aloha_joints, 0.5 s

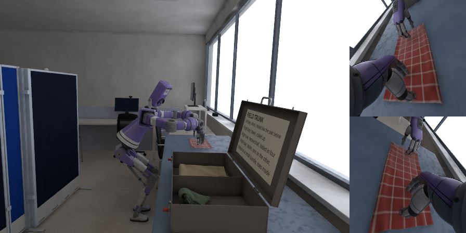R joints 117 52 -81 92 100 -65 -29, 565 -182 35, -4 -9 -99, 42 90 -10, 57, tips 15 12 124, 21 83 125, 4 84 125, -12 82 122. L joints 118 43 -83 94 93 -62 -15, 563 95 34, -4 9 -99, -43 90 10, 56, tips 15 -12 125, 21 -84 126, 4 -83 125, -12 -82 122. Torso joints 287. Base. Camera 307 -2293 543, 1 99 -12, 100 -1 3
[2.065, 0.746, -1.449, 1.648, 1.616, -1.089, -0.259, 0.59, 0.015, -0.012, 0.125, 0.021, -0.084, 0.126, 0.004, -0.083, 0.125, -0.012, -0.082, 0.122, 2.047, 0.916, -1.419, 1.604, 1.743, -1.132, -0.514, 0.59, 0.015, 0.012, 0.124, 0.021, 0.083, 0.125, 0.004, 0.084, 0.125, -0.012, 0.082, 0.122, 0.287, 0.000, 0.000, 0.000]

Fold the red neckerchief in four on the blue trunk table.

[2.092, 0.819, -1.459, 1.812, 1.449, -1.071, 0.115, 0.73, 0.015, -0.005, 0.124, 0.021, -0.090, 0.126, 0.004, -0.090, 0.125, -0.012, -0.090, 0.122, 2.065, 1.011, -1.423, 1.764, 1.597, -1.070, -0.167, 0.73, 0.015, 0.004, 0.124, 0.021, 0.089, 0.125, 0.004, 0.090, 0.125, -0.012, 0.090, 0.122, 0.287, 0.000, 0.000, 0.000]
